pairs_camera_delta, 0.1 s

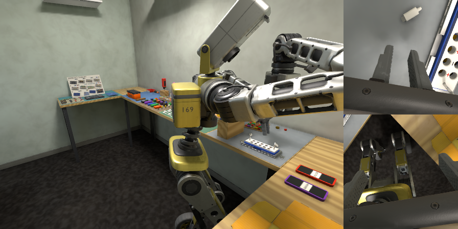R 375 -28 605, 4 94 33, 6 33 -94, 110. L 546 103 974, 21 97 14, -78 25 -58, 24. Base. Camera 498, -4 -94 -33

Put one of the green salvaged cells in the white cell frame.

R: position x=+0 y=+0 z=+0 | L: position x=+24 y=-17 z=+46 rotation rx=-6.2 ry=+0.6 rz=-5.6 | base forward=+0 left=+0 turn_left=+0.0
